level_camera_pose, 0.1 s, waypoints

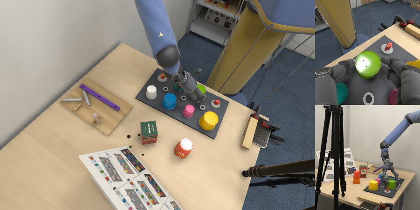R 267 719 506, 64 75 18, 27 0 -96, 73, tips 0 -48 177, 15 47 178, -15 47 178. Base. Camera 783, 6 87 49, 100 -7 0
R567680377564575518527500404073t500500500i500500500m500500500 B500500500

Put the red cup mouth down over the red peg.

R567667374564575518527500404072t500501500i500499500m500499500
